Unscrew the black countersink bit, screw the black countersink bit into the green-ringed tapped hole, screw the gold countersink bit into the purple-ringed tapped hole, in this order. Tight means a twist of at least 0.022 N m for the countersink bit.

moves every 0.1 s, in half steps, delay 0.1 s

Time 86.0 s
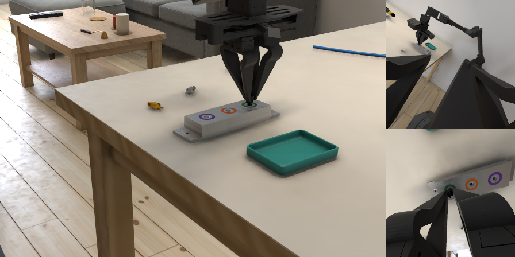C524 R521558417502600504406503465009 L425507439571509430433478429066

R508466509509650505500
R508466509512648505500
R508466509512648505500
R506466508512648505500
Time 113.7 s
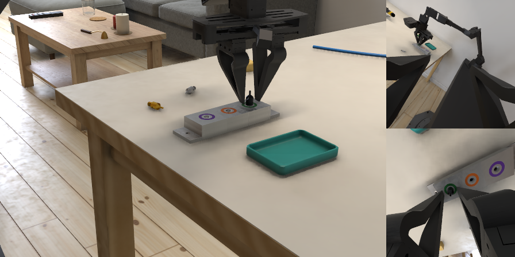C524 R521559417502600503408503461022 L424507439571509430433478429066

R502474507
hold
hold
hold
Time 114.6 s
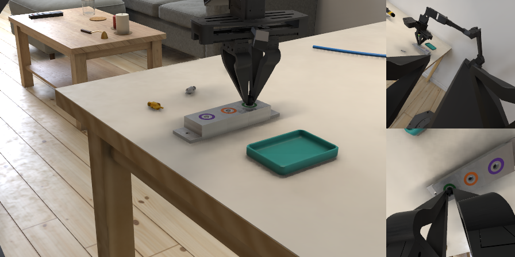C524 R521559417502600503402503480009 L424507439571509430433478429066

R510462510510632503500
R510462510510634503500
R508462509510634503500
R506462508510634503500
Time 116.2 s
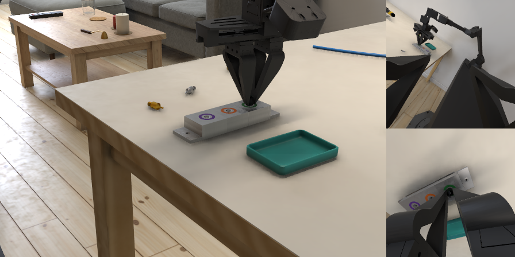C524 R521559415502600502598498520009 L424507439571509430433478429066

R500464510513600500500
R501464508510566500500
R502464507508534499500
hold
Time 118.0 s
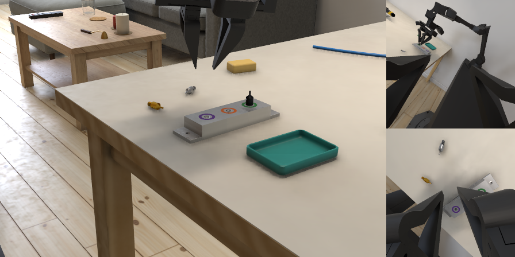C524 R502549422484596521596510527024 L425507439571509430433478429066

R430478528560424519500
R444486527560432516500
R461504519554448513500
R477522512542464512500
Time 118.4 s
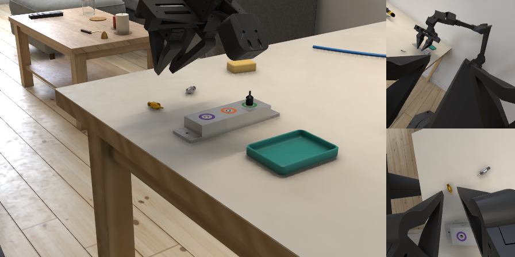C524 R491552425462585535573505568024 L424507439571509430433478429066

R488524505528480507500
R496520502516492506500
hold
R499496504506500502500
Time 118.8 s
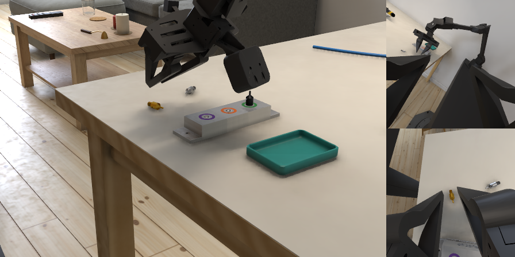C524 R489557425455579541566499575024 L424507439571509430433478429066

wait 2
R503492503
hold
R503494503
R503508503504500498500
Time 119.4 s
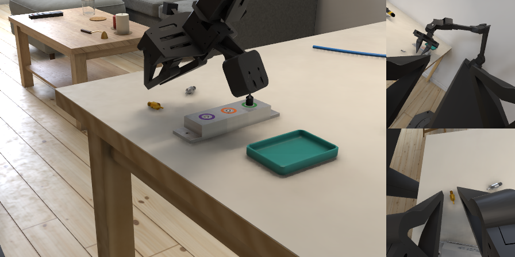C524 R489557426454579541566499575024 L424507439571509430433478429066

R503522503505500497500
R503530503
R502524504
R504512508
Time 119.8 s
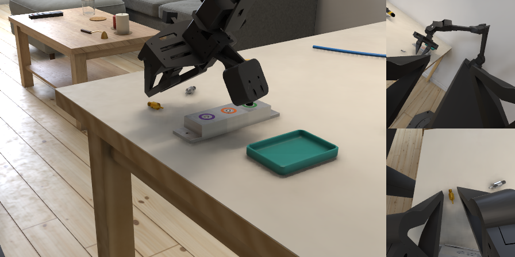C524 R489561425455579542565497576024 L424507439571509430433478429066

hold
R504492511
R505486512
hold
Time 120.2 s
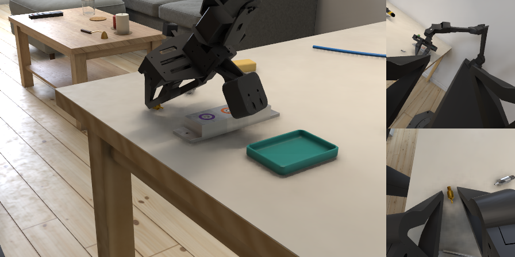C524 R489564425455579541566498575024 L424507439571509430433478429066

hold
hold
R504482511506500499476
hold
hold
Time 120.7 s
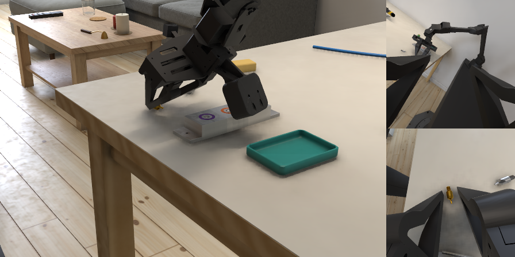C524 R489564425455579541566498575009 L424507439571509430433478429066

hold
R505466512
R506436515508502496500
R506418515511502496500
R506408515
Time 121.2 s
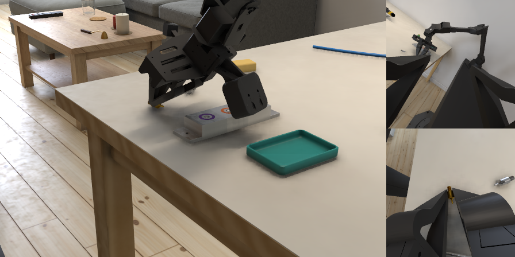C524 R489564425455579541566499575009 L424507439571509430433478429066

R504408517
hold
hold
hold
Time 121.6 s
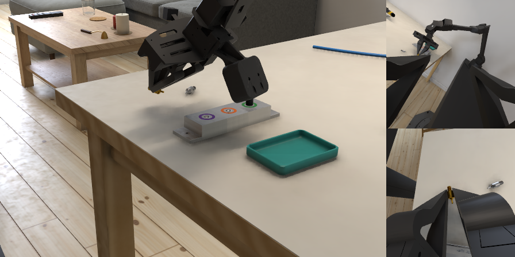C524 R489558426455579542566498575009 L424507439571509430433478429066

hold
R507436514508492478500
R512426510504486457500
R517416496498476428500
R522414479490468406500
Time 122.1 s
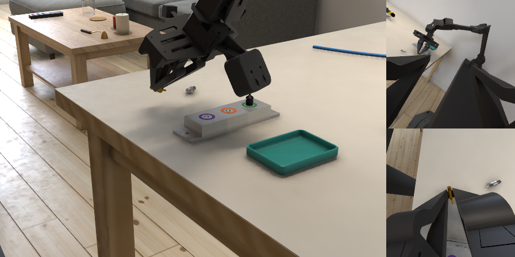C524 R491557425463585538563493578009 L424507439571509430433478429066

R533416463485464389500
R543426448481462385500
R554438441479460384500
R560446440478458386500
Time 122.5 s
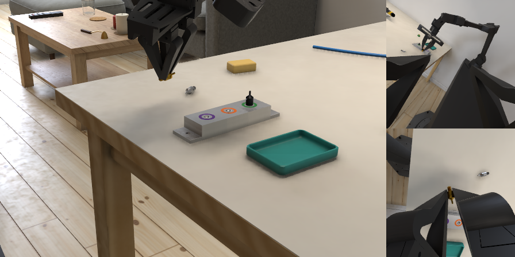C524 R495550418509597523537475590009 L424507439571509430433478429066

R559458445477452387500
R548470454474444393500
R534488468476442407500
R521502484478446427500
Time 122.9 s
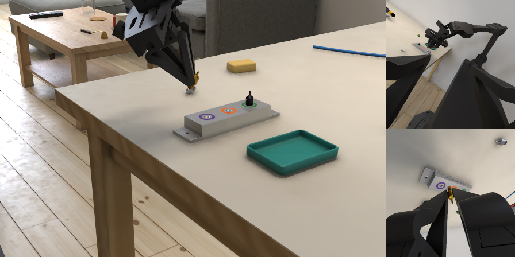C524 R503550408558580516498481598009 L424507439571509430433478429066

R511500496485460449500
R506498502490474468500
R503498503494486482500
hold
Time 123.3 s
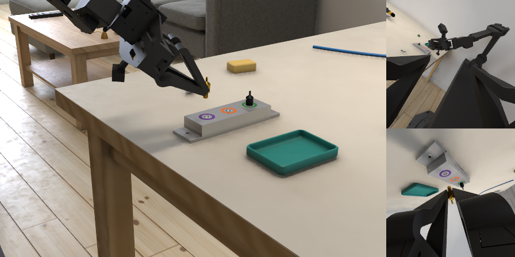C524 R505551406573564523475494597009 L424507439571509430433478429066

hold
hold
R500508503
R499520502500498497500
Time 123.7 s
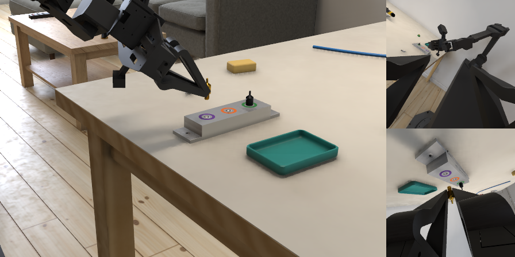C524 R505552406574563524473496596009 L424507439571509430433478429066

R499522502
R497514503
hold
hold
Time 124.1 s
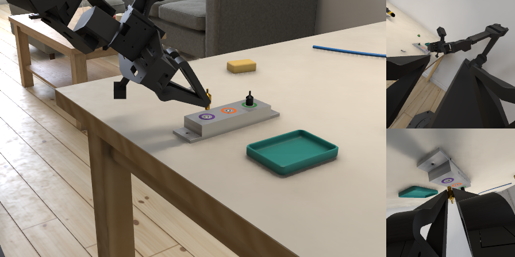C524 R505556406575562523473496596009 L424507439571509430433478429066

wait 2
R499490507504500498500
R498490512
R498492512
R498496512
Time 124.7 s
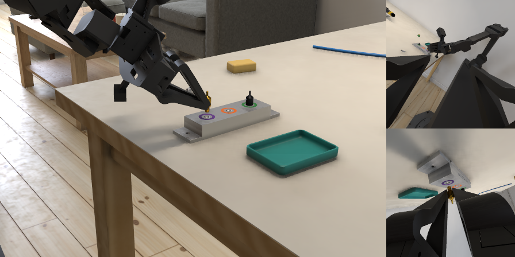C524 R505556406575562523473496596009 L424507439571509430433478429066

R498498512504498498500
R497498510
R497496510
hold
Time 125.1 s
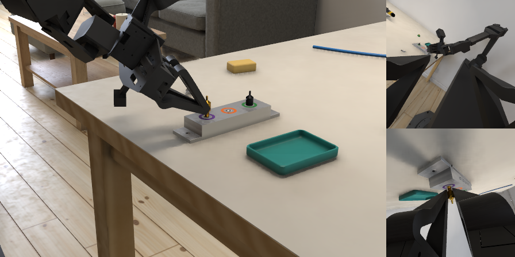C524 R505558406575562523474496596009 L424507439571509430433478429066

hold
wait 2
R498488512503516500500
R501484511504534498500
R501484511504556498500
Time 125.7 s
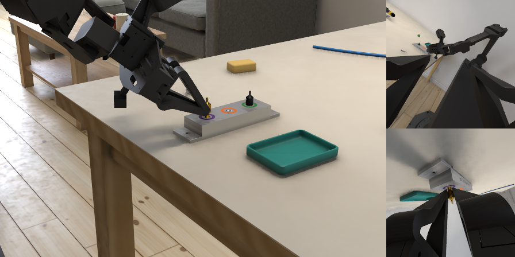C524 R505558406576562518480497598009 L424507439571509430433478429066

R503484513506568499500
R504484511506576499500
R504484511507578501500
R505484509507576501500
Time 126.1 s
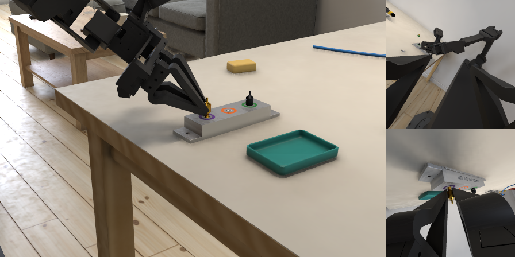C524 R506558406577562486520496598009 L424507439571509430433478429066

R505484509507568501500
R504484511507548498500
hold
R503484513507510498500
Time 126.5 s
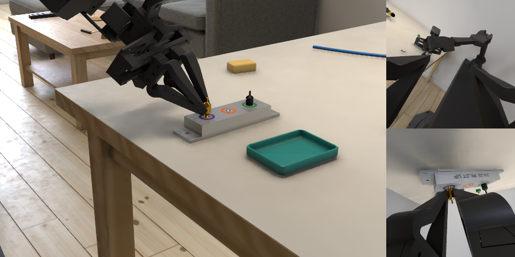C524 R506558405570562464549496587009 L424507439571509430433478429066

hold
R503484513507502498517
hold
hold
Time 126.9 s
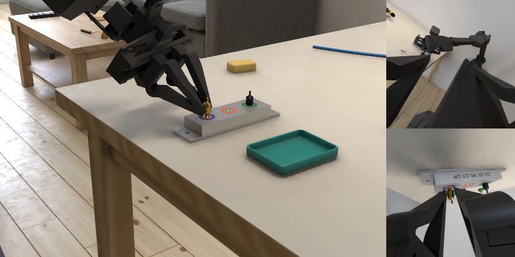C524 R506558406569562463550496586026 L424507439571509430433478429066

hold
R502480507504498501500
R502468507497486513500
R501454506487470531500
R502442507475446552500
